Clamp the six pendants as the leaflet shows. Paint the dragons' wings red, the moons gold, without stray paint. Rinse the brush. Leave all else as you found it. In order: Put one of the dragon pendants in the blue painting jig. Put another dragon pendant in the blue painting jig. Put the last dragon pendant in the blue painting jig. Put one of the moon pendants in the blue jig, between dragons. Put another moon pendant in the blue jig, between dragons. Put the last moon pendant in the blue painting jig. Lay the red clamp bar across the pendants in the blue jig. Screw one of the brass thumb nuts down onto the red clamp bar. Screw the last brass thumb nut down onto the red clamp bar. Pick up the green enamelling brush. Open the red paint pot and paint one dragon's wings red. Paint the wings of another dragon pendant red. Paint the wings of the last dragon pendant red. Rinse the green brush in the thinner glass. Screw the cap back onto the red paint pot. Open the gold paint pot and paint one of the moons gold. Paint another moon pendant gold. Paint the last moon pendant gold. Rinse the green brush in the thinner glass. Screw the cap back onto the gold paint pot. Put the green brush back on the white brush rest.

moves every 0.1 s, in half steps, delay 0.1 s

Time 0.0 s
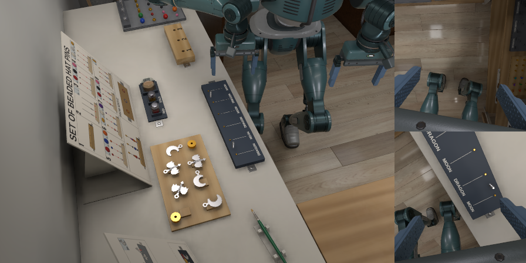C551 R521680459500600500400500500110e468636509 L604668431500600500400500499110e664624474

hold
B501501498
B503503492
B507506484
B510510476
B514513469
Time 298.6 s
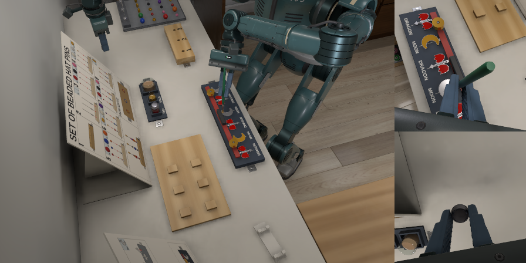C551 R415683502500600500464500593024e458636561 L514686440483580443404501529007e576627421

L499502491
L500502481
L503502478
L508502480
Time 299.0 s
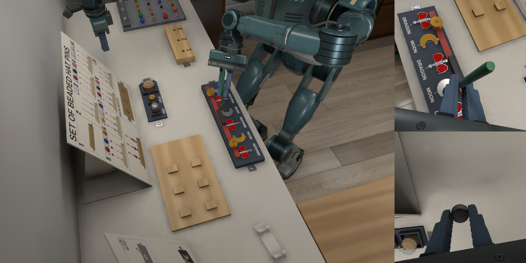C551 R415683502500600500464500593024e458636562 L514686439483581443404500529007e577627421

L512502483
L513502485
L507502492500500500500
L499502497
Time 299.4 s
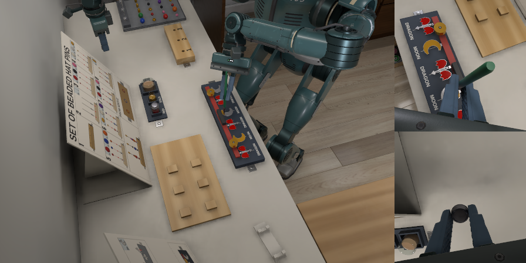C551 R415683502500600500464500593024e458636561 L516686436482581444404500530007e581627419

L496502501
hold
L505502497
L510502495
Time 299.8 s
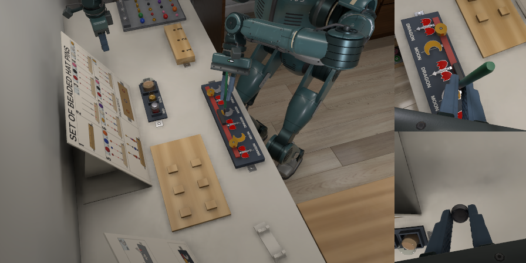C551 R415683502500600500464500593024e458636561 L516686436483581443404500529007e580627419

L503502499
L492502504
L491502503
L498502499
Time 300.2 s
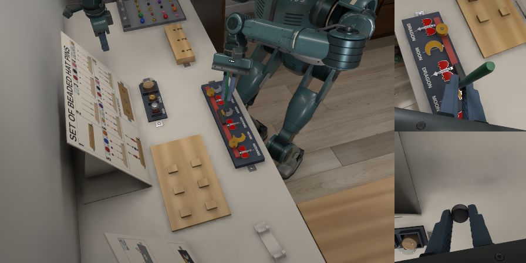C551 R415683502500600500464500593024e458636561 L516686436483581443404500529007e581627419

L508502496
L514502496
L521502500
L522502505
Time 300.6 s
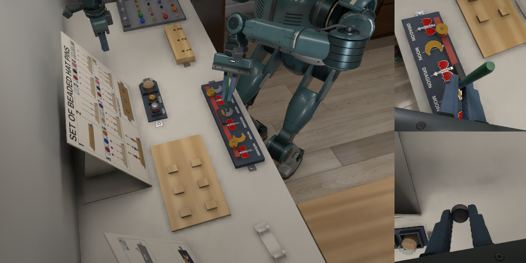C551 R415683502500600500464500593024e458636561 L517686436482581444405499530007e582627418

L522502509
L522502511
L514502509
hold
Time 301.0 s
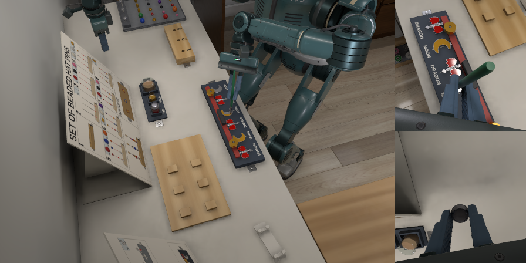C551 R415683502500600500464500593024e458636561 L521686437482580443404499530007e584627417

L497502497
L494502494
L498502499
L505502506
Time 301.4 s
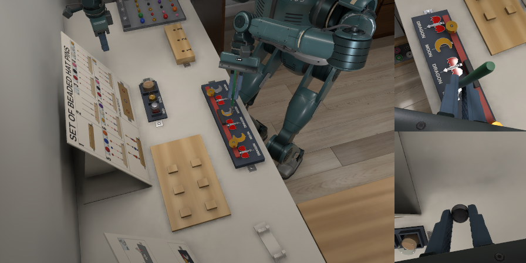C551 R415683502500600500464500593024e458636561 L521686437482581444404500530007e584627417

hold
L503502499
L499502496
hold
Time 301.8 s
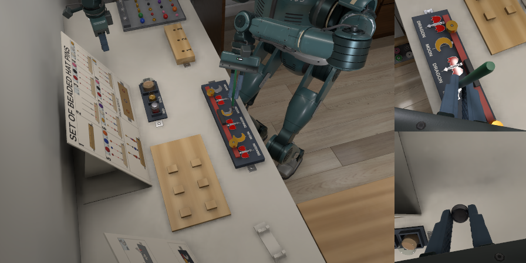C551 R415683502500600500464500593024e458636561 L522686438482581444404499530007e584627417

L500502500
L503502505
L502502513
L500502519
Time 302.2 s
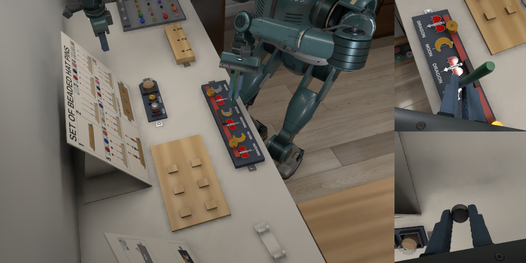C551 R415683502500600500464500593024e458636561 L522686438482580443404499529007e584627417

L500502515
L498500506
L499490502
L500478500
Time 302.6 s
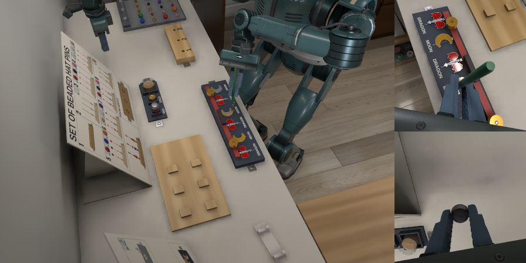C551 R415683502500600500464500593024e458636561 L522686440482580443404500529007e582626418

L501480498
hold
hold
hold
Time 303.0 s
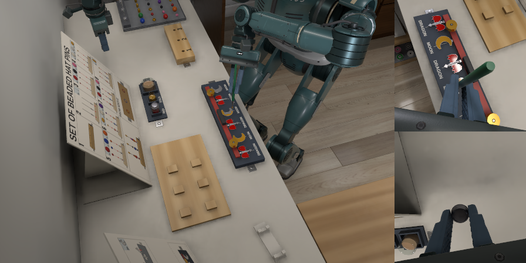C551 R415683502500600500464500593024e458636561 L522683440482581444404500530007e583625418

L499478502
L495458503500502500500
L466458508498516499500
L432474517498532499500
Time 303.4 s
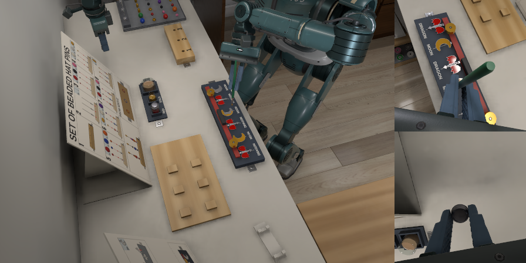C551 R415683502500600500464500593024e458636561 L522679441482581444405500530007e584623419

L405488523500544500500
L395496526500548500500
L390498529499552502500
L390500531499554502500
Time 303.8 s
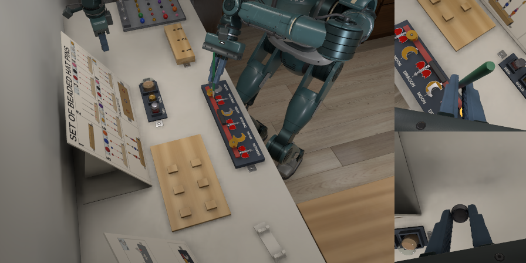C551 R415683502500600500464500593024e458636561 L504675445468581451417501555007e577624422

L390500531499554502500
L390500529499552502500
L390500531501552503500
L392502531502552501500
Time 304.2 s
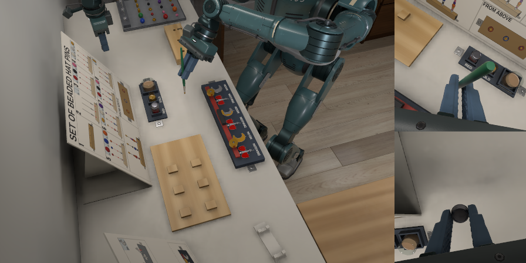C551 R415683502500600500464500593024e458636561 L481675451451581466443501582007e569628426

L396504532499552502500
L403508528499548502500
L438526518499532502500
L472544508
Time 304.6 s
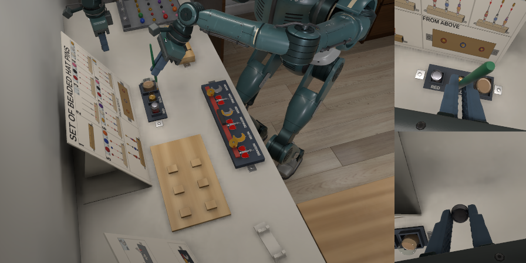C551 R415683502500600500464500593024e458636561 L459676457443581486477500597007e558635434

L495552503
L500546500
L501530498
L500512500500502500500
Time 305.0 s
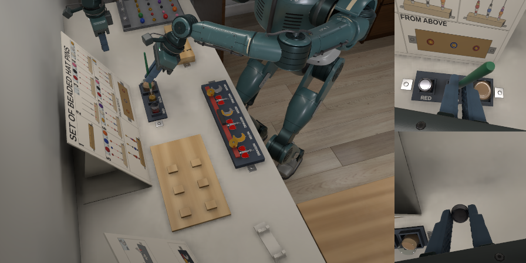C551 R415683502500600500464500593024e458636561 L455685458441580489482500598007e556641434

hold
L500498500
L500490500
L500482500
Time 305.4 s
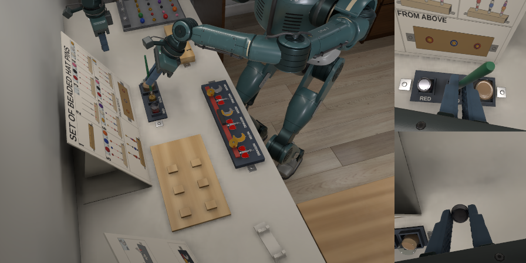C551 R415683502500600500464500593024e458636561 L455687458441580490483500599007e556641434

L500478500
L500478500
L500486500
hold
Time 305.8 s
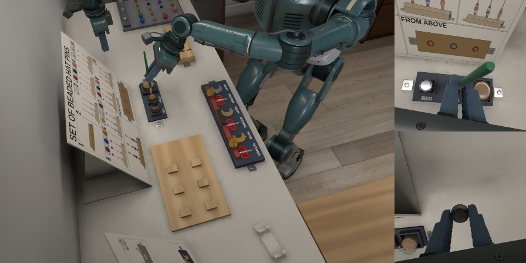C551 R415683502500600500464500593024e458636561 L455683458441580490483500599007e557639434

L500500500
hold
hold
hold
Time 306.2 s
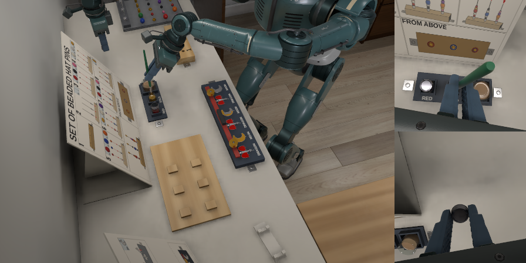C551 R415683502500600500464500593024e458636561 L455682458441580490483500599007e557639434

L503478499500498500500
L511458493502494501500
L541462481502478501500
L577482469501460498500
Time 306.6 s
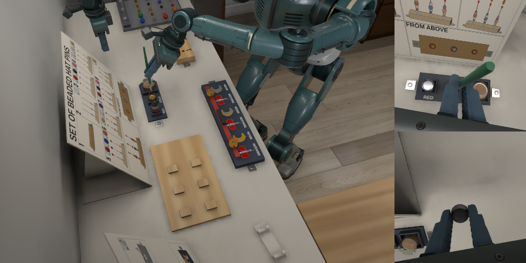C551 R414683502500600500464500593024e458636561 L456678457441580489482500598007e557637434

L595494463501450498500
L602498461501446498500
L604502461500446500500
L606502462500446500500
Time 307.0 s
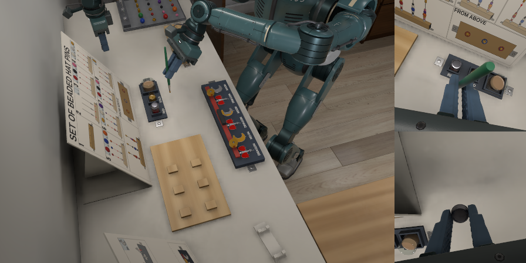C551 R415683502500600500464500593024e458636561 L475675450448580471451499587007e567630427

L607502460499444497500
L606502462501444498500
L606500462501446498500e540478485
L606504464501446498500e540480487
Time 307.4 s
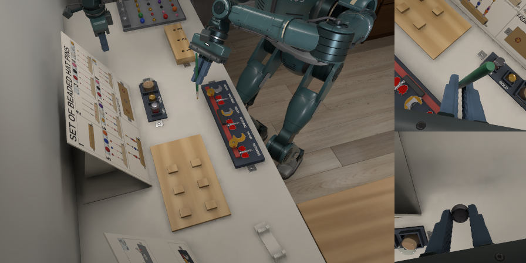C551 R414683502500600500464500593024e458636561 L497675443463580453421499561007e576625422

L591518472501454498500
L567536479501464498500
L538548487501480498500
L514548496
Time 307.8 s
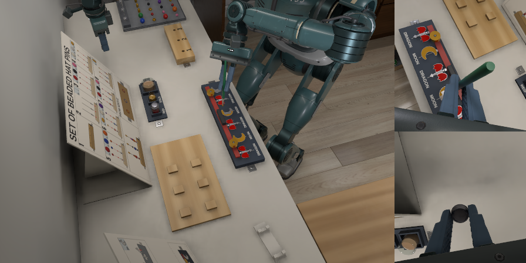C551 R415683502500600500464500593024e458637561 L516679437480581444405499533007e583624419

L502536501
L499520502
hold
L500502500
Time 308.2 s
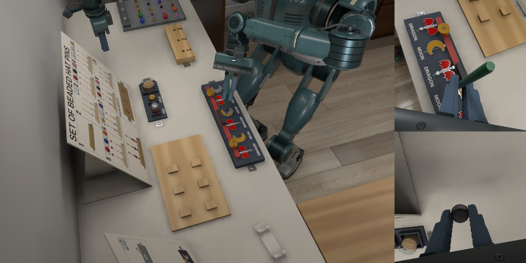C551 R414683502500600500464500593024e458637561 L517686436482581444405500530007e582627418

hold
hold
L495502509
L491502516
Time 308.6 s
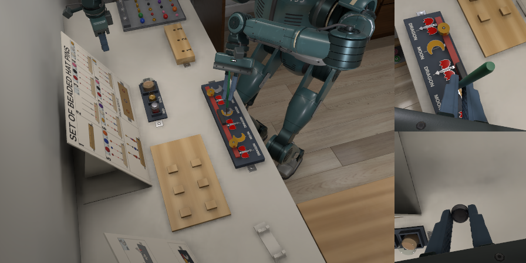C551 R415683502500600500464500593024e458637561 L517686436482580443405500530007e582627418

L486502519
L486502512
L497502501
L511502493
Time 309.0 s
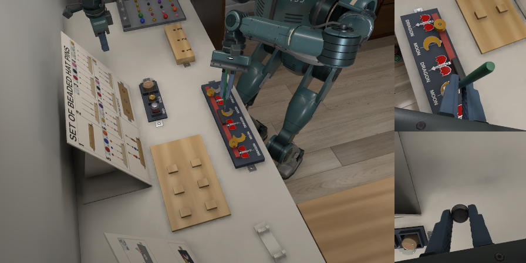C551 R415683502500600500464500593024e458637561 L515686439483580443404500530007e578627420

L520502489
L524502491
L524502497
L524502503
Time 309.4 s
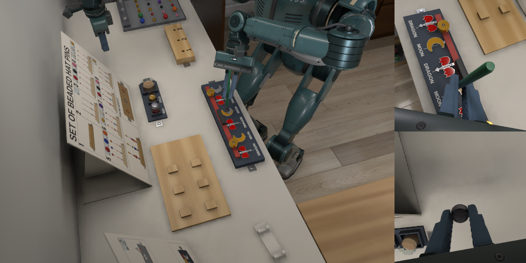C551 R415683502500600500464500593024e458637561 L518686438481581444405499530007e582627418

L517502514
L507502519
L499502523
L495502524
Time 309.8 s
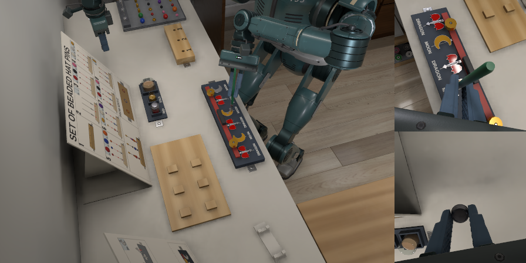C551 R415683502500600500464500593024e458637561 L522686440482580443405500530007e582626418

hold
L497502503
L499502491
L497502482
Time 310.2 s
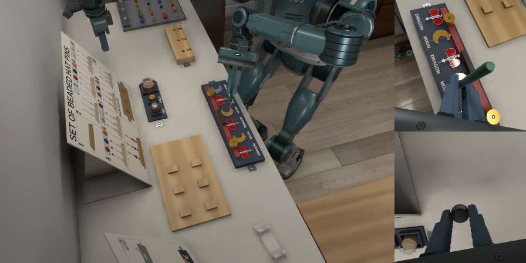C551 R415683502500600500464500593024e458637561 L521686443482580443405500530007e580626420

L493502477
L492502479
L497502491
L503502505
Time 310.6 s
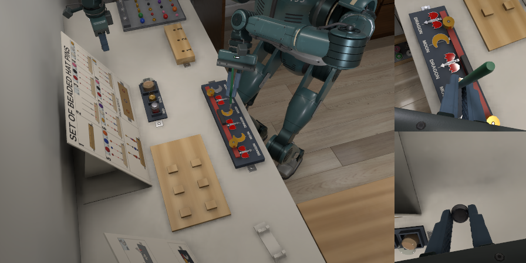C551 R415683502500600500464500593024e458637561 L520686439483581444405500530007e582627418

L505502510
L503500505
L501490503
L500478500
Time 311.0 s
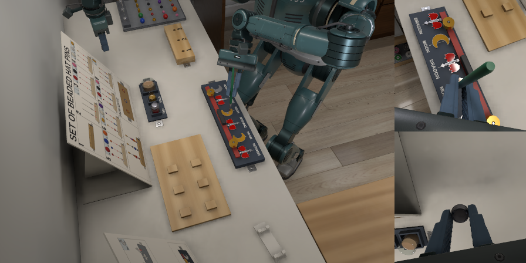C551 R415683502500600500464500593024e458637561 L520686440482580443405500530007e581627419

L500480500
hold
hold
hold
